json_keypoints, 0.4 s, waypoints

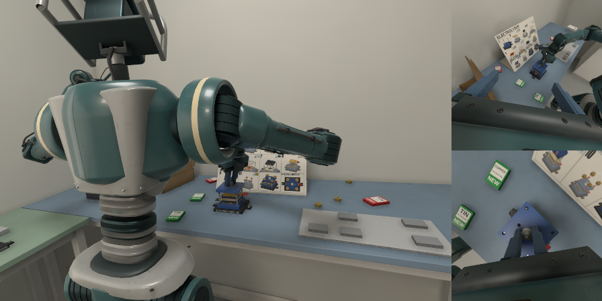R 421 -95 107, 19 29 -94, 83 -56 -1, 21. L 331 230 428, 48 -67 -56, -85 -51 -12, 110. Base. Camera -403 -414 419, 91 36 -20, 35 -93 -8
{"right": {"points": [398.0, -130.4, 219.5, 403.9, -83.7, 107.2, 438.0, -106.7, 106.9]}, "left": {"points": [272.8, 311.2, 495.4, 275.3, 197.4, 420.1, 386.1, 263.5, 436.0]}, "base": [0.0, 0.0, 0.000]}

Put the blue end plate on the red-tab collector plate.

{"right": {"points": [398.0, -130.4, 206.2, 408.4, -86.6, 93.9, 433.5, -103.5, 93.7]}, "left": {"points": [272.6, 311.3, 495.4, 275.0, 197.4, 420.2, 385.8, 263.5, 436.1]}}
